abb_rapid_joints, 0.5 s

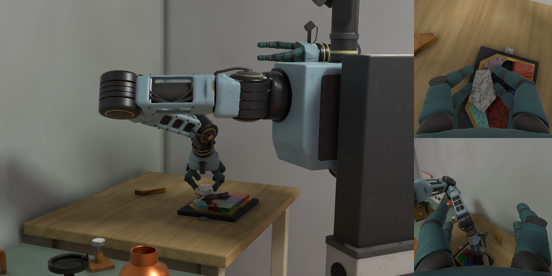R joints 33 -10 -11 143 62 -95 74, 334 32 427, 22 97 -7, 95 -20 23, 112, tips 19 -66 131, 19 66 131, -19 66 131, -19 -66 131. L joints 97 71 -121 136 -137 46 -36, 435 169 70, 52 -30 -80, -50 -87 0, 32, tips 19 24 131, 19 -24 131, -19 -26 131, -19 26 131. Torso joints 712. Base. Camera -1039 833 464, 90 -41 -16, -41 -91 1
T_ROB_R: MoveAbsJ [33.2,-10.5,-11.1,143.3,61.8,-95.3,73.6], vmax, fine, tool0;
T_ROB_R: g_MoveTo 111.7;
T_ROB_R: Set_thumb [18.6,-65.8,131.2];
T_ROB_R: Set_index [18.6,65.7,131.2];
T_ROB_R: Set_middle [-18.6,65.7,131.2];
T_ROB_R: Set_ring [-18.6,-65.7,131.2];
T_ROB_L: MoveAbsJ [96.8,71.2,-120.6,136.4,-137.5,45.6,-36.0], vmax, fine, tool0;
T_ROB_L: g_MoveTo 31.8;
T_ROB_L: Set_thumb [18.6,24.2,131.3];
T_ROB_L: Set_index [18.6,-23.8,130.9];
T_ROB_L: Set_middle [-18.6,-26.0,131.4];
T_ROB_L: Set_ring [-18.6,25.8,131.4];
Set_torso [712.2];
Set_base [0.0,0.0,0.0];

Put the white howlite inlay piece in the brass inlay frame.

T_ROB_L: MoveAbsJ [96.2,71.4,-121.6,136.4,-137.7,43.4,-38.8], vmax, fine, tool0;
T_ROB_L: g_MoveTo 31.9;
T_ROB_L: Set_thumb [18.6,24.0,131.0];
T_ROB_L: Set_middle [-18.6,-0.9,123.4];
T_ROB_L: Set_ring [-18.6,1.7,123.4];
Set_base [0.0,-0.3,0.0];
